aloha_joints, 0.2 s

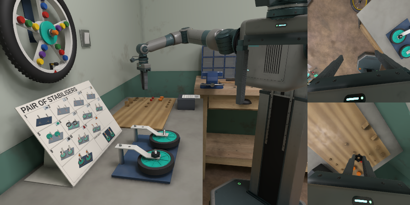R joints 63 106 -76 102 94 -77 -1, 325 -719 126, 0 -1 -100, -6 -100 1, 28. L joints 107 52 -89 107 104 -100 71, 563 299 304, 0 0 -100, 26 -97 0, 128. Torso joints 679. Base. Camera 978 519 442, -48 -83 -29, -86 51 -4
[1.862, 0.903, -1.562, 1.860, 1.809, -1.746, 1.239, 1.00, 1.107, 1.845, -1.329, 1.772, 1.640, -1.342, -0.009, 0.22, 0.679, 0.000, 0.000, 0.000]

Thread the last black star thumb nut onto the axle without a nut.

[1.863, 0.903, -1.561, 1.860, 1.810, -1.746, 1.239, 1.00, 1.142, 1.782, -1.303, 1.944, 1.597, -1.394, 0.324, 0.00, 0.678, 0.000, 0.000, 0.000]
